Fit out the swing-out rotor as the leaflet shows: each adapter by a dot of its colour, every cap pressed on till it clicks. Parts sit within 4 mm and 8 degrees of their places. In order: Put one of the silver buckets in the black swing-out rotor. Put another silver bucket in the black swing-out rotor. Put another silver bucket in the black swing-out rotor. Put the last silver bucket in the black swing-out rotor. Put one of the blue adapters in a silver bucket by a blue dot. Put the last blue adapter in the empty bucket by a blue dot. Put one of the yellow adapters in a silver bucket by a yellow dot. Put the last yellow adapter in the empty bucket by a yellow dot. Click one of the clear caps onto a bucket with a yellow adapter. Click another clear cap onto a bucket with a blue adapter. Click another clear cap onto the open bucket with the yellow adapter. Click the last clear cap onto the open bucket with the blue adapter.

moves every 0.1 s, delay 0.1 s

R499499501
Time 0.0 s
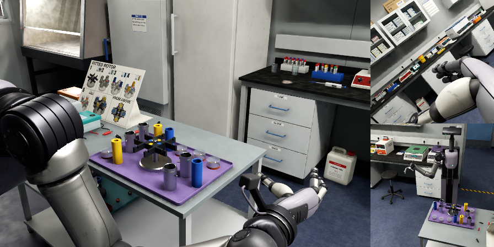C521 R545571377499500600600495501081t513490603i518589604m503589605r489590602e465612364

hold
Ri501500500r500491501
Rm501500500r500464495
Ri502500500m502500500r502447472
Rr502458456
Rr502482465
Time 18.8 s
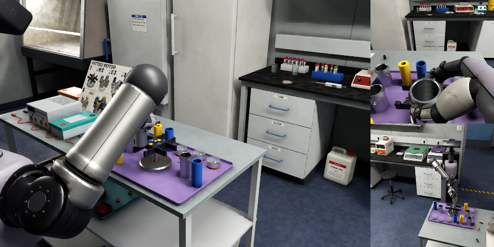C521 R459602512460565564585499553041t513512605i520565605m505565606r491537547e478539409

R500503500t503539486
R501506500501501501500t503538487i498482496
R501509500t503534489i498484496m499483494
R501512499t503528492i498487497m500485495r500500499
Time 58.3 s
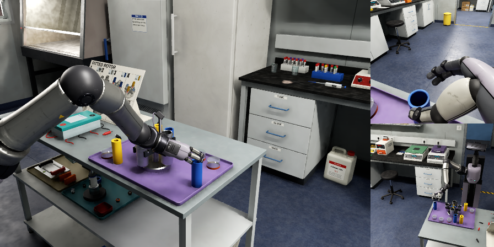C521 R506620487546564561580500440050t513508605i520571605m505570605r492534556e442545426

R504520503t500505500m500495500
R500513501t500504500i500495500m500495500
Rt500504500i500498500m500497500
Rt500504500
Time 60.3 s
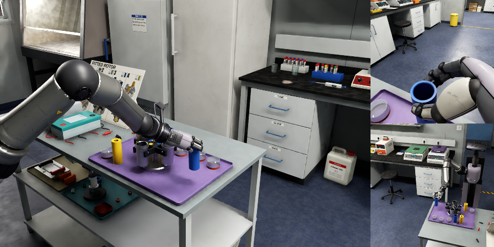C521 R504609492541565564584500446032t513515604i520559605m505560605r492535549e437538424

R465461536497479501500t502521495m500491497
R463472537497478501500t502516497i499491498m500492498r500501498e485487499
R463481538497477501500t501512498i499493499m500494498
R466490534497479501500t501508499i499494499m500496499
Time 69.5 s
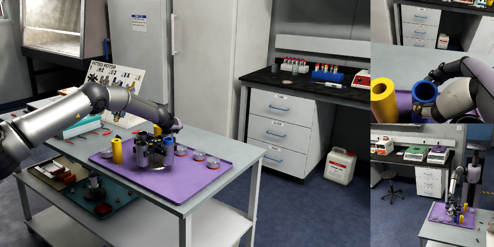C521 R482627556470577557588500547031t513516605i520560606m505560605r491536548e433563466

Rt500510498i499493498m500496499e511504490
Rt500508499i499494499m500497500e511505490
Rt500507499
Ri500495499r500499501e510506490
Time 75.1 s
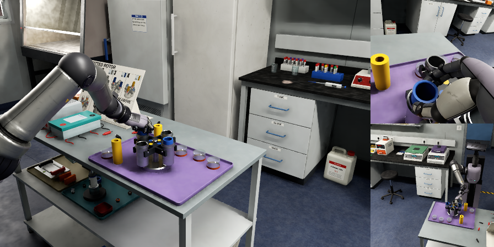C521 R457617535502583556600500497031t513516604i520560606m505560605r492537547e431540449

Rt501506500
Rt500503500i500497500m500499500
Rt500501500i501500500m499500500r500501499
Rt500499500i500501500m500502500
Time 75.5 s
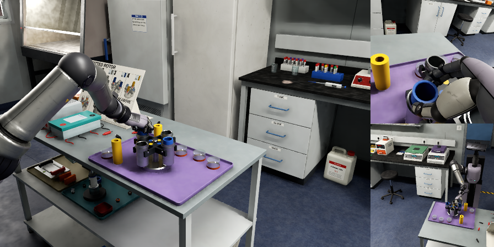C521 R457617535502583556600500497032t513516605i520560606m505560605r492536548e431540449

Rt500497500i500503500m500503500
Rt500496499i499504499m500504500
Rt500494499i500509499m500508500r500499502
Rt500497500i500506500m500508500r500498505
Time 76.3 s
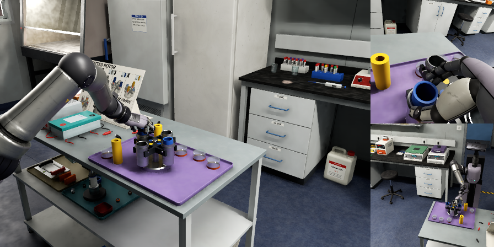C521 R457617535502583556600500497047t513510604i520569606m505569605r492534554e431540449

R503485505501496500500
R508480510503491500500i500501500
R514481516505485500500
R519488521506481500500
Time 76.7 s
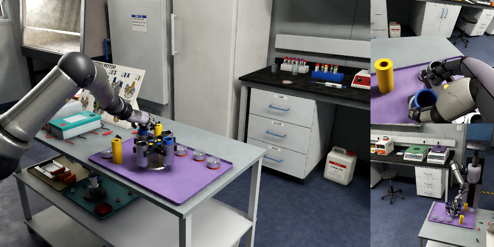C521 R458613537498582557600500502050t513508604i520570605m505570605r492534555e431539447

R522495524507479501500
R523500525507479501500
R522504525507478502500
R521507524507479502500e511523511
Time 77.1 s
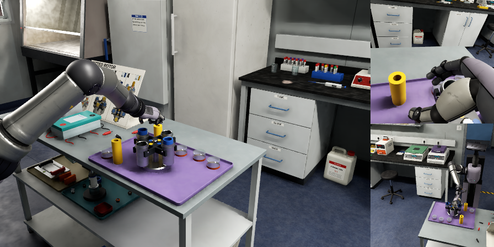C521 R465612545482577561596501527050t513508604i520570606m505570605r492534555e436545446

R518506523507481502500e513528510
R516505521507484501500e522539502
R513502514506489500500e521536496
Re514524495
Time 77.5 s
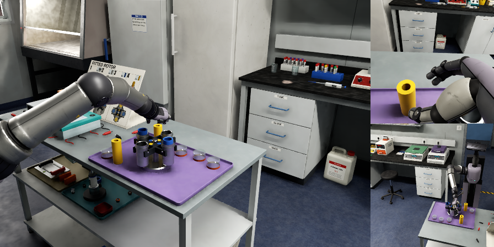C521 R470614552469573561589501545050t513508604i520570606m505570605r492534555e442555448

hold
R500499501500499500500
hold
R499500500
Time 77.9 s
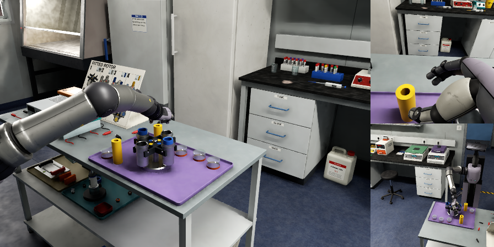C521 R471614553467572561588500547050t513508604i520570606m505570605r492534555e444559447

hold
hold
R496500511
R495503522
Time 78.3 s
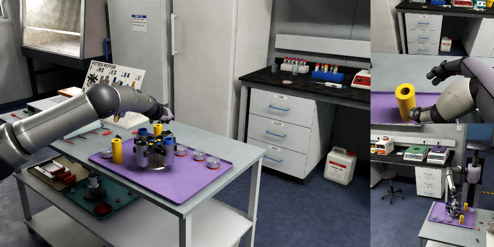C521 R471614553467572561588500547050t513508604i520570606m505570605r492534555e444559448

R493510531
R493518533
R494524527
R496527518t500505500i500496500m500496500
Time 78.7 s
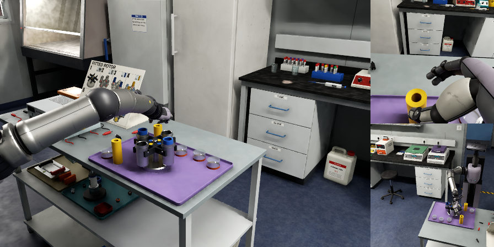C521 R470618562467572561588501547050t513508604i520570606m505570605r492534555e442564454

R497525510i500490500m500490500
R498520504t500505500i500493500m500495500
R498513501t500504500i500494500m500495500
Rt500504500m500497500
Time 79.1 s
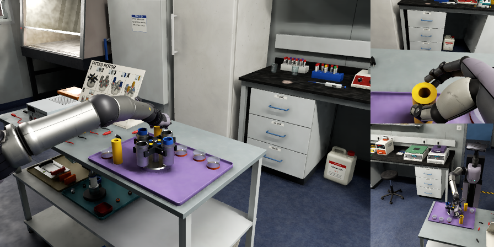C521 R469626565467572561588501547038t513513604i520563606m505563605r492534555e440570460

Rt500504500
R499500500t499500500i500498500m500499500
Rt500514497i499491498m500493498r500500499
Rt502527492i498485496m500487496r500500497
Rt503530490i498484495m500486495
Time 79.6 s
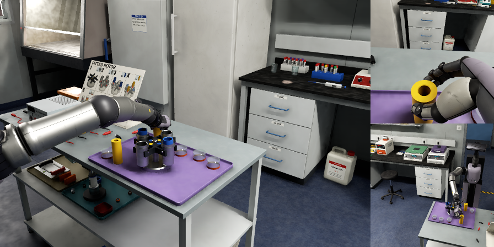C521 R469627565467572561588500547032t513516604i520560606m505560605r492534555e440571460

Rt502526492r500500498
R499498500t502519495i499488497m499491497r500500498
R499492500t501515497i499491498m499493498r500500498
R499484499t501511498i499493499m500495499r500500498
R500468497500499499500t501508499i499494499m500496499r500500498
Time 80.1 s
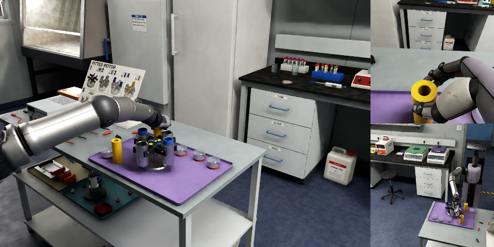C521 R469626565467572561588501547031t513516604i520559605m505560605r492534551e440570460

R501454493500498499500t501506499i499495499m500497499r500501498
R504442486499496499500t501505499i500496499m500498499
R507438477499495499500t501505500m500499500r500501500
R512439467498492499500t501508499m500498499r500500501
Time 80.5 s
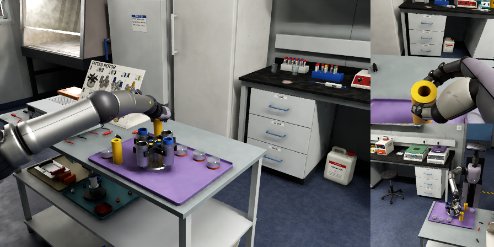C521 R470615564467573560588500548032t513515604i520559605m505560605r492535549e441566456

R515445457497490499500t501512498i499494499m500496499
R518457450496488498500t501514498i499493499m500495499r500501499
R519470448496487498500e517505456
R517484452497488498500t501511498
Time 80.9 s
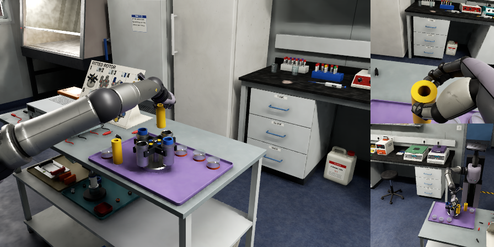C521 R475598552463575555583500556031t513516605i520560606m505560605r492535549e446561444

R514494461498490498500t501508499i499494499m500496499r500501499
R509499474t501506499i499495499m500497499
R504500487499496499500t501505499i499496499m500498499r500499501
Rt501504499m500499499r500499502
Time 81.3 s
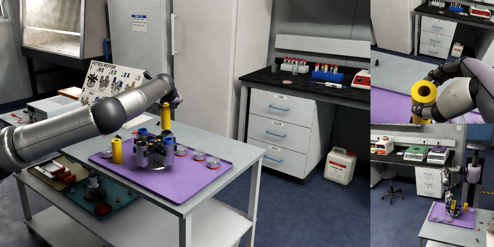C521 R480595538459577548576500565032t513515605i520559606m505560605r492536548e450564432

Ri500497500m500499500r500499503
Rt502508499i500496499m500498500
Rt502512498i499494498m500496499
Rt502513498i499493498m500495498r500500498
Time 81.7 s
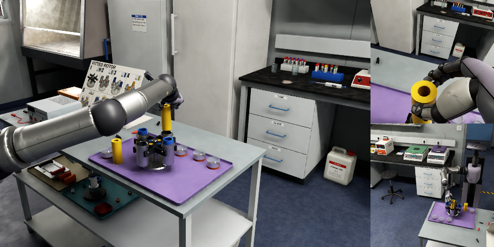C521 R480595537458577547575500566032t513515604i520560606m505560605r492535550e450564432

R500503500501500502500t501512498
R501507500502500504500t501514498i499492499
R501510500m500495499r500501498
R500511500502500502500
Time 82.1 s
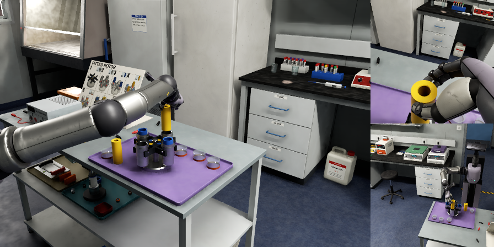C521 R481596537457576548575501566031t513516604i520559605m505559605r492535549e451565432

R499511500t501511498i499493498m500496499
R498513500t501508498i500494498m500497499
R499519500t500506499i500495499m500498499r500500501
R499527500t500505500i500496500m500499500r500499502
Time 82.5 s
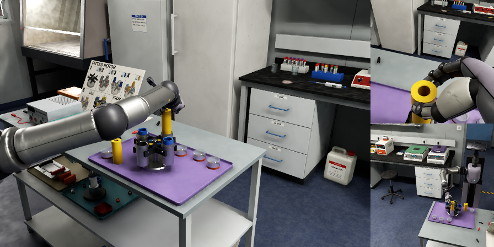C521 R481599537455575549575501566031t513515605i520559605m505559605r492536547e451567432

R499533500t501509499m500498500
R498536500t501511498i499494499m500496499
R498531500t501508499i499495499m500497499r500500499
R498526499t501506499m500498499
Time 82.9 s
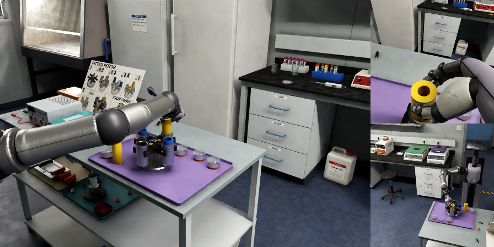C521 R481609537455575549575501566032t513516605i520560606m505560605r492535549e452571432

R499518499t501505500i499496499r500500501
R499512499t501504500m500499500
Rt501504499i500497499r500499503
Rt501503499r500499503
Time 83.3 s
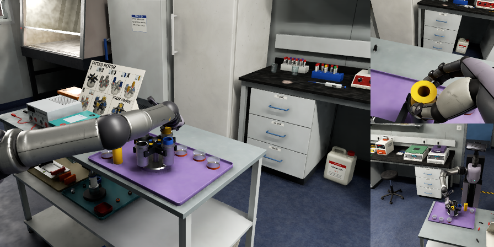C521 R481616537455575549575501566032t513515605i520559606m505560605r492535549e452574432

hold
Rt500507499i499496499m500498499
Rt501512498i499493499m500496499r500500499
Rt501517497i499491498m500493498r500500498
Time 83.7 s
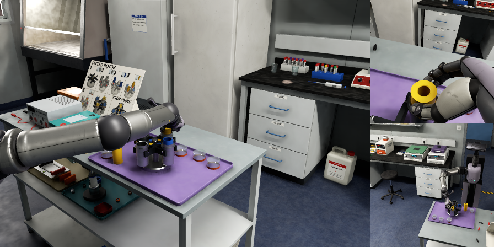C521 R481617537455575549575501566032t513515604i520560606m506560605r492534552e453574432

R499500500t501513498i499493499m500494499
Rt500504500i500497500m500498500r500500501
Rt500498500i500501500m500501500
Rt500497500i500502500m500503500
Rt500496500i500503500m500505500
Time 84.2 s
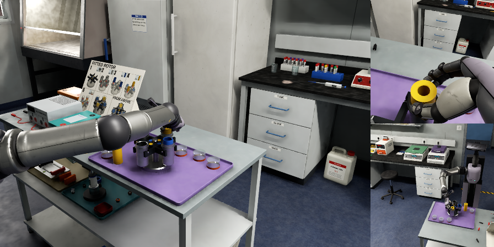C521 R481617537455575549575501566033t513515605i520560606m506559605r492534551e453574432

Rt500495500i500504499m500506500
Rt500497500i499508499m499508500r500500502
Ri500506499r500500503
Ri500503500m500503500
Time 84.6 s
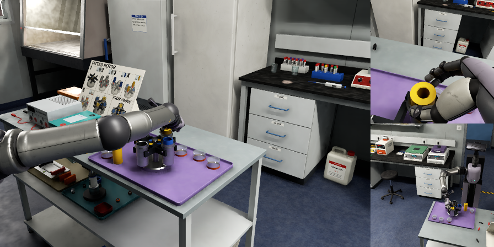C521 R481617537455575549575501566045t513510605i520568605m505568605r492534553e453574432

hold
R498497500501500501500t499500500
R495491498504501504500
R492484495509502507500t500498500i500502500m500501500e503505482
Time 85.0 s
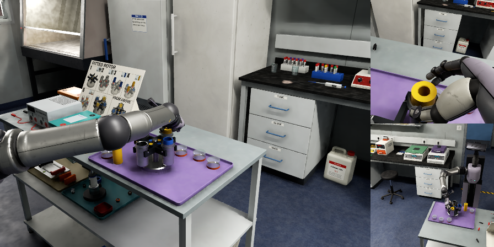C521 R481617537455574550575501566047t513510605i520569605m506569605r492534555e453574432

R485481491513503511500t500498500r500500501e504508472
R477482487516503512500
R465486482515505512500
R456489478514506510500
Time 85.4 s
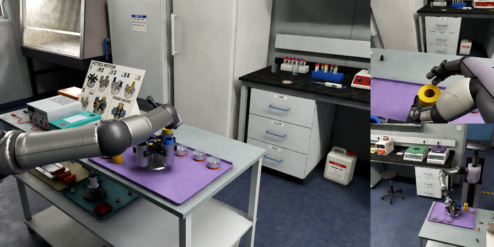C521 R476612535449562560577501564049t513508605i520571605m506570605r492534556e454576422

R453492479509506507500
R455496482505504504500
R460499485502503502500
R463501484500503500500
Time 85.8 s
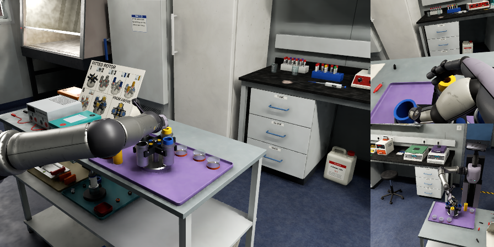C521 R464609530449552569581500559050t513508605i520571605m506570605r492534556e452568415

R459502479496505498500
R454504474493508495500
R452506471490510493500
R453509472488510491500
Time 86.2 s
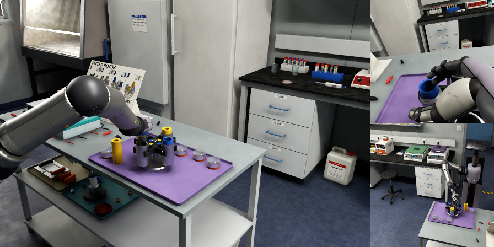C521 R450610525451553569582501557050t513508605i520571605m506570605r492534556e442543422

R460512476489508492500
R468513482490506494500
R480511489
hold
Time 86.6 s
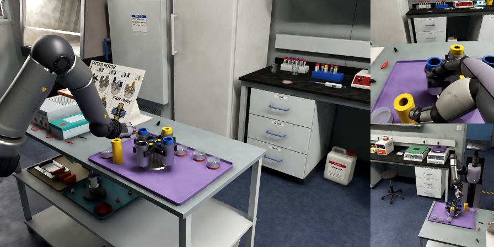C521 R438613516463564567587500549050t513508605i520571605m506570605r492534556e422526434

R495503498
hold
hold
hold
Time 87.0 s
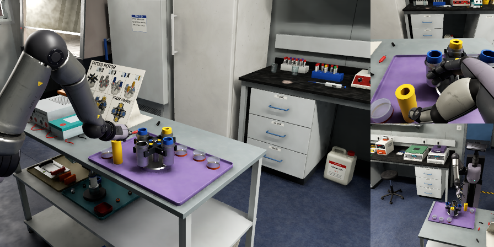C521 R435615515465567566588500547050t513508605i520571605m506570605r492534556e419525437

hold
hold
hold
R499501501
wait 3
R500499500
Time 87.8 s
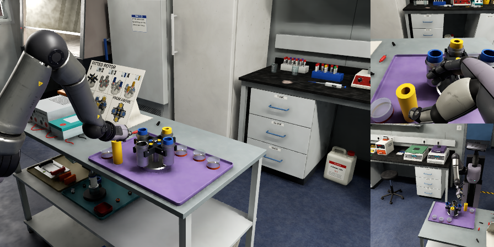C521 R435615515465567565588500547050t513508605i520571605m506570605r492534556e419525437

hold
hold
R497500511
R495503523
R492509533
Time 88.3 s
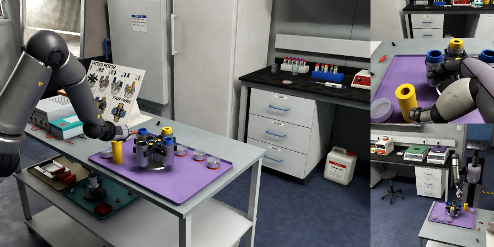C521 R435615516465567566588500547050t513508605i520571605m506570605r492534556e419525437

R492515536
R493522529
R495526520t500504500i500496500m500496500
R496525511t500507500i500492500m500493500
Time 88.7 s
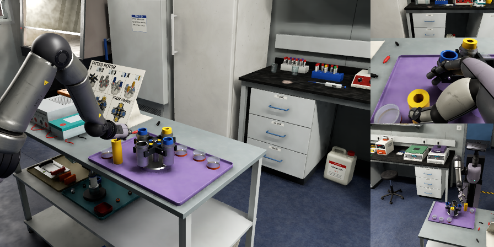C521 R433620527464567565588501548050t513508605i520571605m506570605r492534556e418530450

R498521505t501511499i499495500m500495500r500500499
R498513502t500502500i500498500r500499500
Rt500503500i500495500m500496500
R499502500t500510498i500494499m500494499r500500499
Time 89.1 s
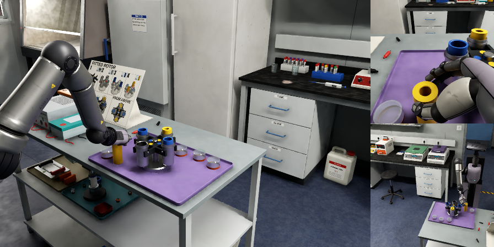C521 R433627528464567565588500547036t513516604i520565605m506564605r492534555e420534455

Rt502526492i499486497m499487496r500500498
Rt504538484i498481494m499482493r500500497
Rt503534486i498483495
Rt503532488i498482495r500500498
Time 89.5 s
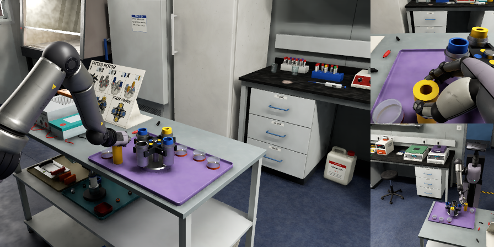C521 R433627528465567565588500547030t513519604i520561605m505562605r492534554e420534455

Rt502528490i498485496m499485495r500500498
R499499500t501522494i499489498m500488497r500500498
R499494500t501515497i499493499m500492499r500500498
R500488499t500510498i500495499m500494499r500500498
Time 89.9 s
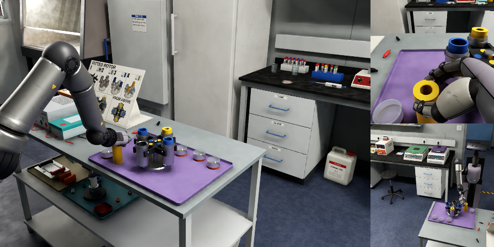C521 R433627528465567565588500547030t513519604i520561605m505562605r492534551e420534455

R501475499500501499500t500508499i499496500m500496499r500500498
R503462497500503499500t500506499i500497500m500497499r500501498
R508450494499506499500t501505499i500498500r500501499
R513443490499509500500r500502500
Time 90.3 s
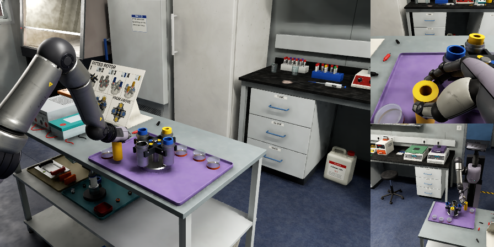C521 R434619528466567566589500546032t512517605i520561606m505562605r492534548e416528449

R520443485498513500500t501506499
R527446480498517499500t501510498i499496499m500495498
R532455477497520499500t501514497i499494498m500493498
R534464475497521499500t501515497i499493498m500493498r500500499
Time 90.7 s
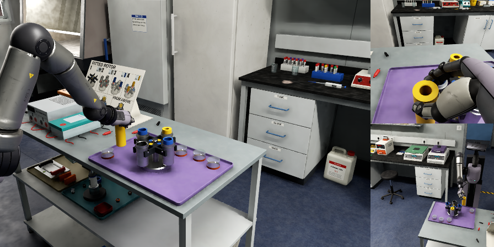C521 R441602523476569569594500533032t513517604i520561605m505562605r492536548e404519439

R536475475497522499500t501517496i499492498m500492498
R536484476497522499500t502519495m499491497
R532492478497520500500
R527498482497517500500
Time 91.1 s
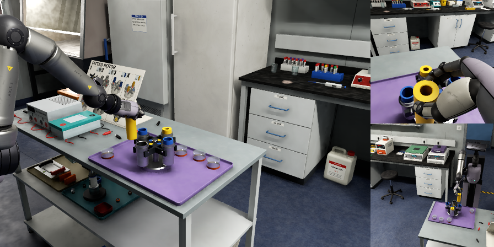C521 R451595516491571570599500513031t513518604i520561605m505561605r492536548e396517438

R517501488498512500500t502518496
R509501494
hold
Rt501516496m501492498r499501499
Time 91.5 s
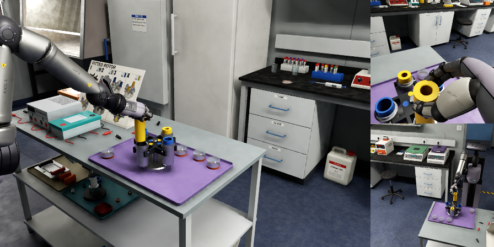C521 R459595512501573569600501497030t513518604i520561605m505561605r492536548e391518443

Rt500514497i500493499m501493498
Rt500513497i500494499
R499500500t500512497m500494498
R499503500501500499500i499495499
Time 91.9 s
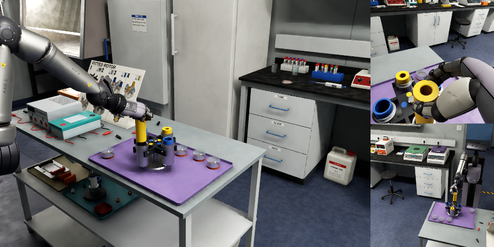C521 R459595512502573569600501497031t513518604i520561605m506562605r491537547e391518443

R500507501t501511498m499494499
R500510501501500499500t501514497i499494499m499493498
R500512501t502517496i499492499m500491498e502504510
R499513500e502505510
